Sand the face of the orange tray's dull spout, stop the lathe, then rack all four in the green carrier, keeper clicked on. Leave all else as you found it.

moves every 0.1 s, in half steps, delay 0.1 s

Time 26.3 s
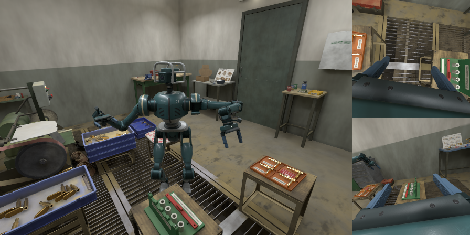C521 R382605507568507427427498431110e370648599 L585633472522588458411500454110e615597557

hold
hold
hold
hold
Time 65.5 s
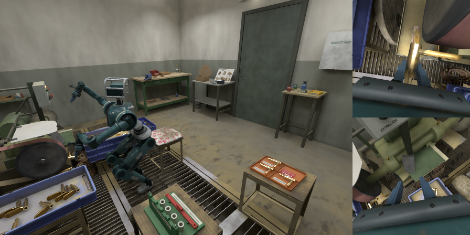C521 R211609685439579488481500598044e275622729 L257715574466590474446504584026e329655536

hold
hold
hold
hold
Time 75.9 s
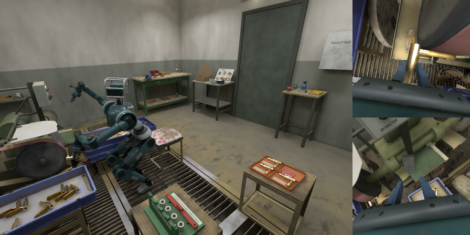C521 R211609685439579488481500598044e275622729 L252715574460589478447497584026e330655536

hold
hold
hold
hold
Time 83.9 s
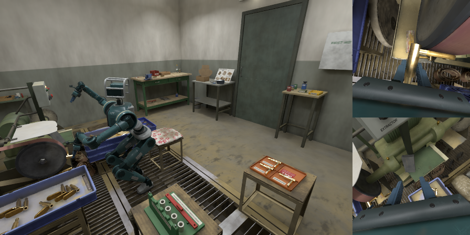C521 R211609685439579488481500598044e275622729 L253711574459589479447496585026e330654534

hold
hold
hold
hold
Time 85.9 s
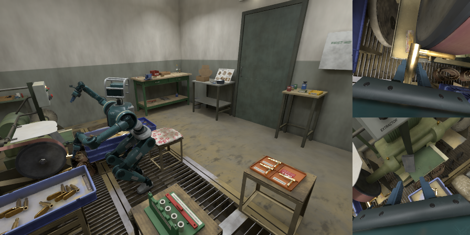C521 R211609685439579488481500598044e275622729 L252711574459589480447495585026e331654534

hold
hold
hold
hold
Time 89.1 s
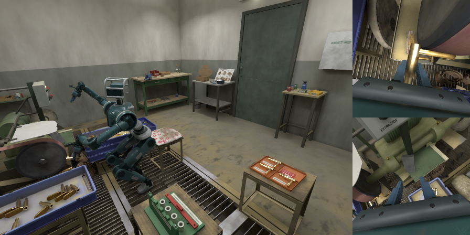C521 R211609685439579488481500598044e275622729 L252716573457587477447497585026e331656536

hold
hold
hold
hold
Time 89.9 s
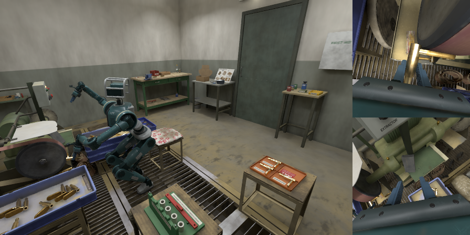C521 R211609685439579488481500598044e275622729 L252716573457587477447497585026e331656536

hold
hold
hold
hold
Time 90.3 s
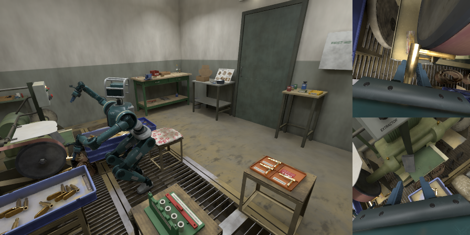C521 R211609685439579488481500598044e275622729 L252716573457587477447497585026e331656536

hold
hold
hold
hold
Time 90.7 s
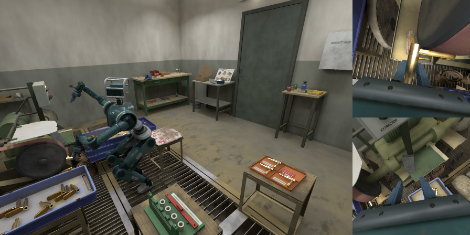C521 R211609685439579488481500598044e275622729 L252716573457587477447497585026e331656536

R493492504499498503500 L514486510
R484484508498498507500 L533476523
R477478512497496511500 L552468531499504504500
R471474514496496514500 L558460523497512503500
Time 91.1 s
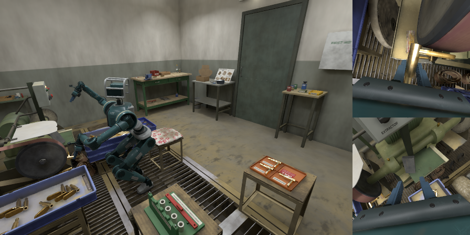C521 R208607686437577487480501598044e275622729 L256713577456587476447496584026e332656533

R464468518495494516500 L543454503493524504500
R460462520495494516500 L523454482489530506500
R456460521494494519500 L515454468489534506500
R454458520494492521500 L511454465489534506500
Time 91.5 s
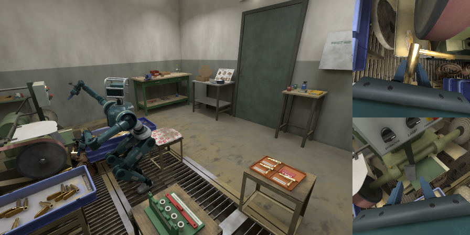C521 R200599690430568481476502597044e274621729 L264704576449584480463499593026e337650524

R454458521494492521500 L510452465487534506500
R456458521494494521500 L510452467487534506500
R456458521494494521500 L512452466489532506500
R456458521494492519500 L511454465489532506500
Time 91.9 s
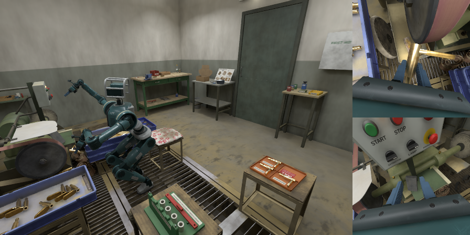C521 R190591695421556474470502595044e274619728 L266694568442580487488507599026e346642514

R454458521494492519500 L512454466489534506500e545458464
R454458521494494521500 L512454466490534508500e548460467
R456458521494494521500 L512452466490534508500e549462471
R458458520494494521500 L512454466489532506500
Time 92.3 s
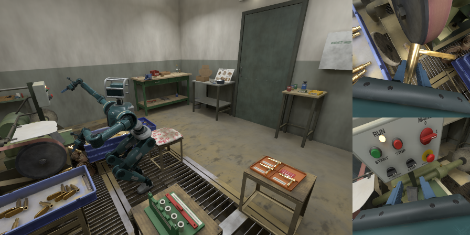C521 R180582699416543467464501593044e272616726 L269685561437577497513515598026e356634507

R459462516496494518500 L512454466489532506500
R459470509496496514500 L512454466489534506500
R463482497497498509500 L512454466487534506500
R468492487 L513454468487532506500
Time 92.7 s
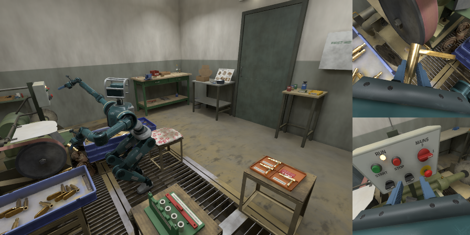C521 R171575702413532463460500592044e270611723 L271676554434575507536524590026e367627502

R474498485 L513456468490532508500
R481498487 L513458468492530507500
R491498492 L511464475493524504500e530478496
R497500497 L507472483493518504500
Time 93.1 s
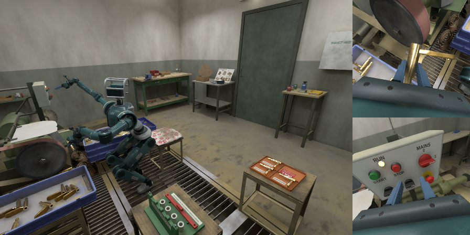C521 R166574699413531462460500592044e269608721 L274667547434573516554532578026e376623500

L503484491497510503500
hold
hold
hold
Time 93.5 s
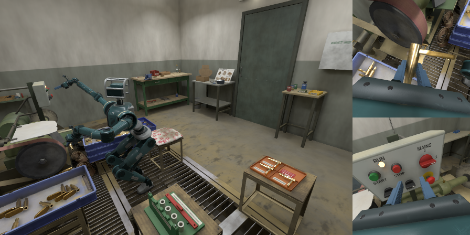C521 R166574699413531463461500592044e269608721 L274664545434573519559534573026e378622500

hold
hold
hold
R501498502
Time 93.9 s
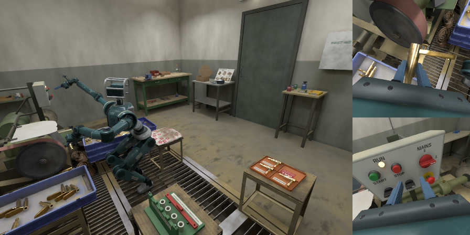C521 R166574699413531463461500592044e269608721 L274665545434573519559534573026e378622500

hold
hold
hold
hold
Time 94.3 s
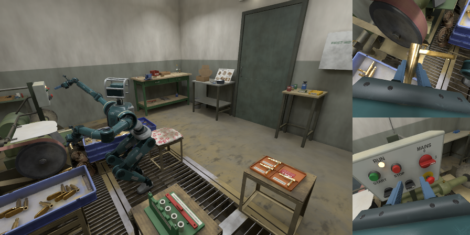C521 R166574699413531463461500592044e269608721 L274665545434573519559534573026e378622500

hold
hold
hold
hold
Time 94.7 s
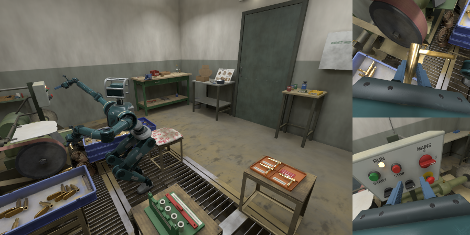C521 R166574699413531463461500592044e269608721 L274665545434573519559534573026e378622500

hold
hold
hold
hold
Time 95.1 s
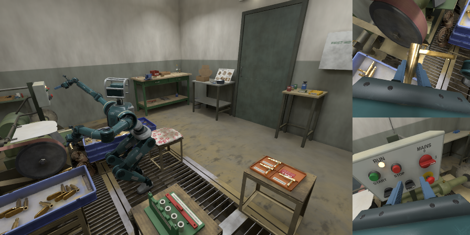C521 R166574699413531463461500592044e269608721 L274665545434573519559534573026e378622500

hold
hold
hold
hold
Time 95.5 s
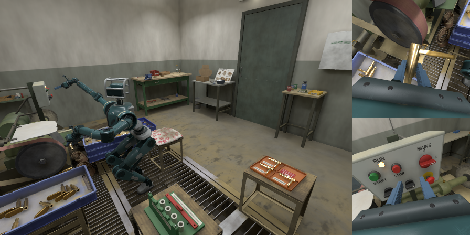C521 R166574699413531463461500592044e269608721 L274665545434573519559534573026e378622500

hold
hold
hold
hold
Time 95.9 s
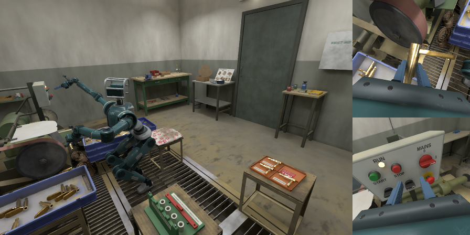C521 R166574699413531463461500592044e269608721 L274665545434573519559534573026e378622500

hold
hold
hold
hold
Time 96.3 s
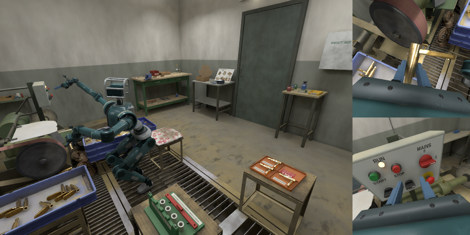C521 R166574699413531463461500592044e269608721 L274665545434573519559534573026e378622500

hold
hold
hold
hold
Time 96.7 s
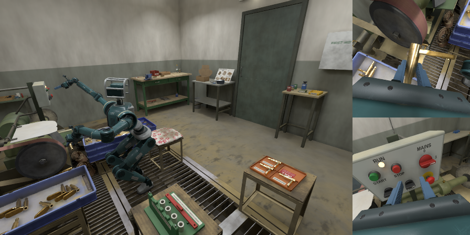C521 R166574699413531463461500592044e269608721 L274665545434573519559534573026e378622500

hold
hold
hold
hold
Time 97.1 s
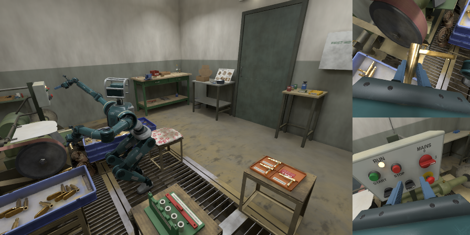C521 R166574699413531463461500592044e269608721 L274665545434573519559534573026e378622500

hold
hold
hold
hold
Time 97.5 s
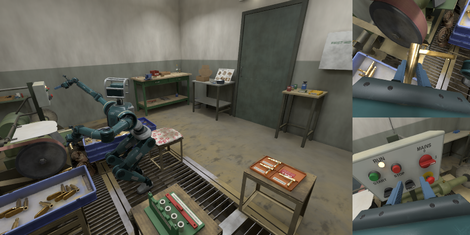C521 R166574699413531463461500592044e269608721 L274665545434573519559534573026e378622500

hold
hold
hold
hold
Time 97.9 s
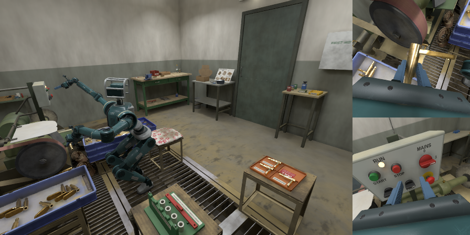C521 R166574699413531463461500592044e269608721 L274665545434573519559534573026e378622500

hold
hold
hold
hold
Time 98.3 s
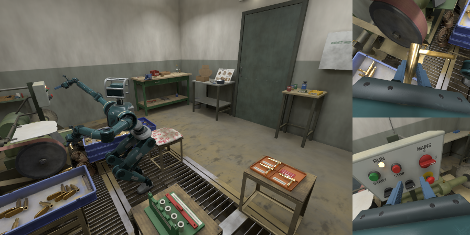C521 R166574699413531463461500592044e269608721 L274665545434573519559534573026e378622500

hold
hold
hold
hold
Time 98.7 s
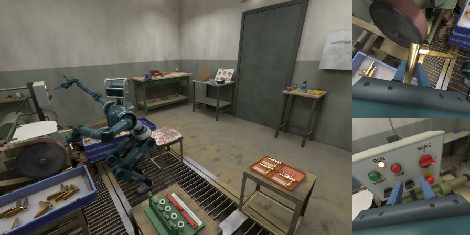C521 R166574699413531463461500592044e269608721 L274665545434573519559534573026e378622500

hold
hold
hold
hold
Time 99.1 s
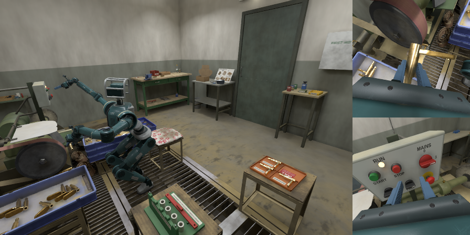C521 R166574699413531463461500592044e269608721 L274665545434573519559534573026e378622500

hold
hold
hold
hold
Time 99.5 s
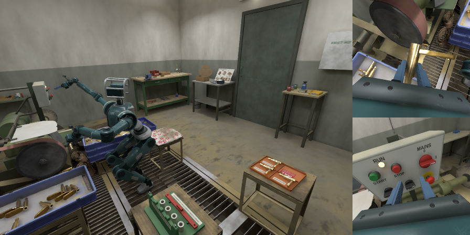C521 R166574699413531463461500592044e269608721 L274665545434573519559534573026e378622500

hold
hold
hold
hold
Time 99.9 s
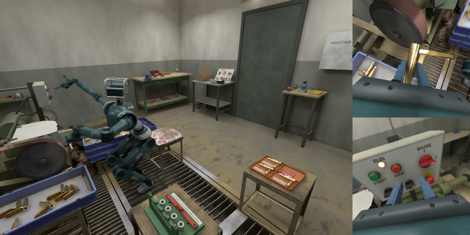C521 R166574699413531463461500592044e269608721 L274665545434573519559534573026e378622500

hold
hold
hold
hold
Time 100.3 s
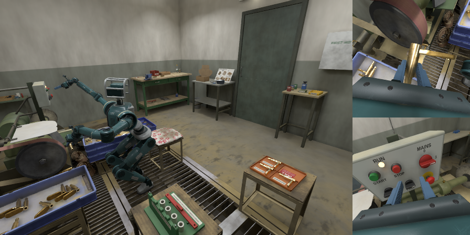C521 R166574699413531463461500592044e269608721 L274665545434573519559534573026e378622500

hold
hold
hold
hold
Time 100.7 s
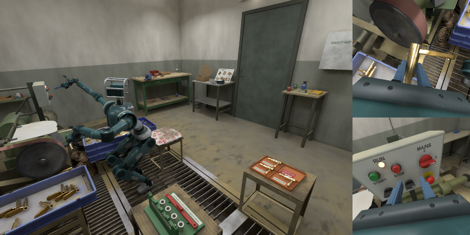C521 R166574699413531463461500592044e269608721 L274665545434573519559534573026e378622500

hold
hold
hold
hold
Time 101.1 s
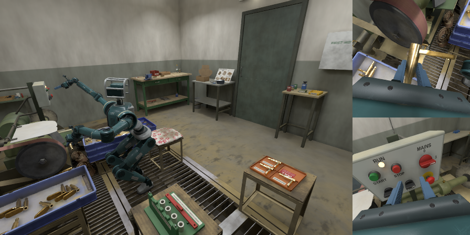C521 R166574699413531463461500592044e269608721 L274665545434573519559534573026e378622500

hold
hold
hold
hold
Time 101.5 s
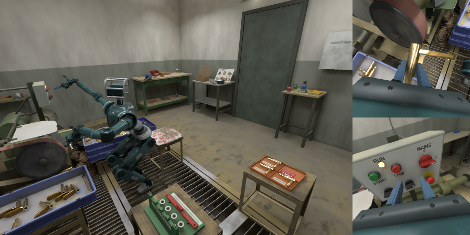C521 R166574699413531463461500592044e269608721 L274665545434573519559534573026e378622500

hold
hold
hold
hold
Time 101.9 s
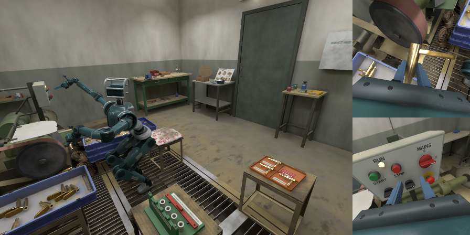C521 R166574699413531463461500592044e269608721 L274665545434573519559534573026e378622500

hold
hold
hold
hold
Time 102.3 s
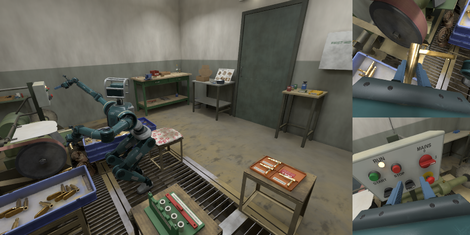C521 R166574699413531463461500592044e269608721 L274665545434573519559534573026e378622500

hold
hold
hold
hold
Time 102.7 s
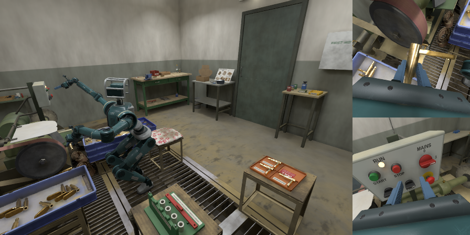C521 R166574699413531463461500592044e269608721 L274665545434573519559534573026e378622500

hold
hold
hold
hold
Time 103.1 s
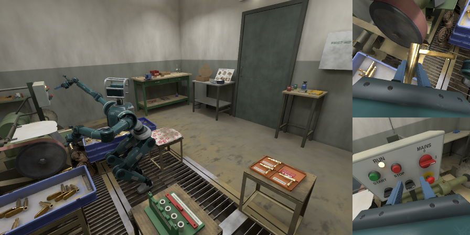C521 R166574699413531463461500592044e269608721 L274665545434573519559534573026e378622500

hold
hold
hold
hold
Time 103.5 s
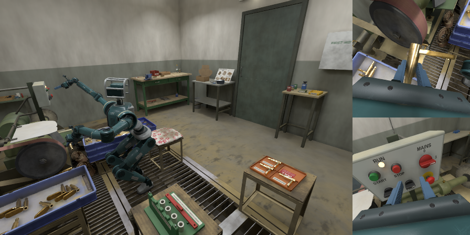C521 R166574699413531463461500592044e269608721 L274665545434573519559534573026e378622500

hold
hold
hold
hold
